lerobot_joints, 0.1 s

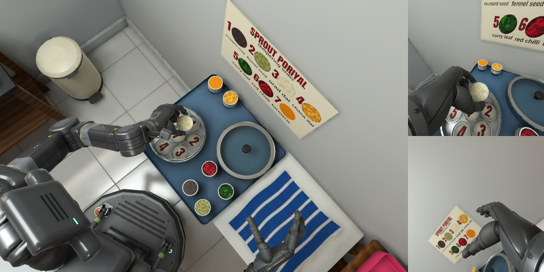R joints -29 22 54 143 94 -10 45, 375 -399 299, 82 56 13, 53 -82 23, 96, tips 15 -12 123, 21 106 124, 4 106 125, -13 107 122, -28 104 102. L joints 60 10 -54 119 9 -98 95, 527 -52 134, 21 -52 -83, -93 -36 0, 30, tips 15 -16 125, 15 -77 126, 6 -45 63, -10 -42 56, -22 -42 51. Torso joints 104. Camera 322 -226 1064, 21 10 -97, 46 -89 1
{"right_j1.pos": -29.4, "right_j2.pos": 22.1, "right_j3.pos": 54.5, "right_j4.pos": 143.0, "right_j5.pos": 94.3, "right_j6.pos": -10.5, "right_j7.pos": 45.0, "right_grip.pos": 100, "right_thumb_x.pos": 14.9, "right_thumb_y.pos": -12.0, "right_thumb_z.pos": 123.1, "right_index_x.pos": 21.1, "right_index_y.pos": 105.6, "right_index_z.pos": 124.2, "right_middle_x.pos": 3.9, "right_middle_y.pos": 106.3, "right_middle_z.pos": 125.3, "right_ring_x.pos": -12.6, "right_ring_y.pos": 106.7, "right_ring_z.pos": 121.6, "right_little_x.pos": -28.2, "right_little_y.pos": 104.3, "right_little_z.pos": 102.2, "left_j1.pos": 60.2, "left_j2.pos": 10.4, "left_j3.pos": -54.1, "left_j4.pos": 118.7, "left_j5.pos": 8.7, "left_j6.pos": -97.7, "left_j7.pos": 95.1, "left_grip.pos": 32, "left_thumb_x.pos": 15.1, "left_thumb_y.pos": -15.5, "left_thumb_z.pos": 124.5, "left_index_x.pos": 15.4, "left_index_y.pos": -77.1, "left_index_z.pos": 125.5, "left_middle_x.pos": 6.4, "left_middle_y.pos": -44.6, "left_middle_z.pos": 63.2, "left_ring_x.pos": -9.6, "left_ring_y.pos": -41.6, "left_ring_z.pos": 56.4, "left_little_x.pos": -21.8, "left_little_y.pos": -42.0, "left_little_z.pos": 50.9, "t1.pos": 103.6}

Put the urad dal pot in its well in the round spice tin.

{"right_j1.pos": -29.4, "right_j2.pos": 22.1, "right_j3.pos": 54.4, "right_j4.pos": 143.0, "right_j5.pos": 94.4, "right_j6.pos": -10.5, "right_j7.pos": 44.8, "right_grip.pos": 100, "right_thumb_x.pos": 14.9, "right_thumb_y.pos": -12.0, "right_thumb_z.pos": 123.1, "right_index_x.pos": 21.1, "right_index_y.pos": 105.6, "right_index_z.pos": 124.2, "right_middle_x.pos": 3.9, "right_middle_y.pos": 106.3, "right_middle_z.pos": 125.3, "right_ring_x.pos": -12.6, "right_ring_y.pos": 106.7, "right_ring_z.pos": 121.6, "right_little_x.pos": -28.2, "right_little_y.pos": 104.3, "right_little_z.pos": 102.2, "left_j1.pos": 57.4, "left_j2.pos": 10.5, "left_j3.pos": -57.3, "left_j4.pos": 125.4, "left_j5.pos": 7.5, "left_j6.pos": -100.7, "left_j7.pos": 96.1, "left_grip.pos": 16, "left_thumb_x.pos": 17.0, "left_thumb_y.pos": -37.1, "left_thumb_z.pos": 120.5, "left_index_x.pos": 17.4, "left_index_y.pos": -56.4, "left_index_z.pos": 121.5, "left_middle_x.pos": 6.4, "left_middle_y.pos": -44.6, "left_middle_z.pos": 63.1, "left_ring_x.pos": -10.6, "left_ring_y.pos": -43.4, "left_ring_z.pos": 55.5, "left_little_x.pos": -21.4, "left_little_y.pos": -41.2, "left_little_z.pos": 50.9, "t1.pos": 104.1}
